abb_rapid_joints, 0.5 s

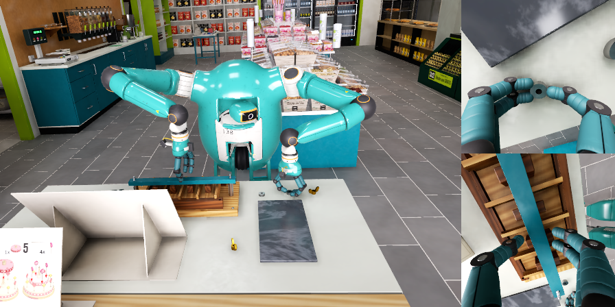R joints 107 69 -99 118 101 -71 -98, 390 -199 122, -8 -3 -100, -96 26 8, 45, tips 0 -32 146, 12 30 147, -12 31 147. L joints 69 64 -77 125 -111 78 -42, 346 197 -1, 0 1 -100, -51 -86 -1, 18, tips 0 21 129, 12 -15 131, -12 -14 131. Torso joints 467. Base. Camera 1518 65 696, -91 -7 -40, -5 100 -5
T_ROB_R: MoveAbsJ [107.1,68.5,-99.3,118.2,100.9,-71.5,-98.0], vmax, fine, tool0;
T_ROB_R: g_MoveTo 44.9;
T_ROB_R: Set_thumb [0.0,-31.6,145.6];
T_ROB_R: Set_index [11.5,30.3,146.9];
T_ROB_R: Set_middle [-11.5,30.5,146.8];
T_ROB_L: MoveAbsJ [69.0,64.3,-76.6,125.3,-111.0,77.6,-42.2], vmax, fine, tool0;
T_ROB_L: g_MoveTo 18.1;
T_ROB_L: Set_thumb [0.0,20.9,129.1];
T_ROB_L: Set_index [11.5,-14.7,130.6];
T_ROB_L: Set_middle [-11.5,-13.8,130.8];
Set_torso [467.4];
Set_base [0.0,0.0,0.0];

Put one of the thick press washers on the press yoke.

T_ROB_R: MoveAbsJ [108.8,69.9,-99.9,118.5,102.7,-70.7,-65.2], vmax, fine, tool0;
T_ROB_R: g_MoveTo 45.8;
T_ROB_R: Set_thumb [0.0,-32.4,145.3];
T_ROB_R: Set_index [11.5,30.7,146.8];
T_ROB_L: MoveAbsJ [68.9,64.2,-76.7,125.2,-111.1,77.5,-42.3], vmax, fine, tool0;
T_ROB_L: g_MoveTo 2.0;
T_ROB_L: Set_thumb [0.0,13.8,126.8];
T_ROB_L: Set_index [11.5,-9.9,128.2];
T_ROB_L: Set_middle [-11.5,-11.2,128.4];
